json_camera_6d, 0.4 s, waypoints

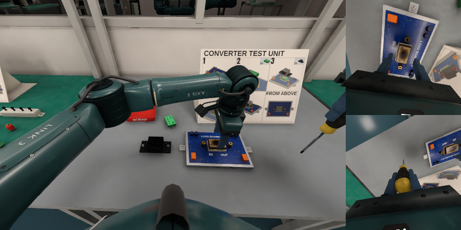R 393 3 325, 1 74 68, -98 -13 15, 29. L 156 74 472, 0 73 69, 4 -69 73, 54. Base. Head 0 43. Camera 1249, 0 -73 -68
{"right": {"position": [0.393, 0.003, 0.325], "rotation": [-0.197, 0.665, -0.720, -0.980, -0.128, 0.150], "gripper": 0.029}, "left": {"position": [0.156, 0.074, 0.472], "rotation": [-0.999, -0.027, 0.027, 0.038, -0.685, 0.728], "gripper": 0.054}, "base": [0.000, 0.000, 0.000], "head": [0.000, 0.750]}

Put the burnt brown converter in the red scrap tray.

{"right": {"position": [0.393, 0.002, 0.325], "rotation": [-0.197, 0.665, -0.720, -0.980, -0.128, 0.150], "gripper": 0.000}, "left": {"position": [0.155, 0.099, 0.494], "rotation": [-0.999, -0.026, 0.027, 0.038, -0.685, 0.727], "gripper": 0.050}, "base": [0.000, 0.000, 0.000], "head": [0.000, 0.749]}
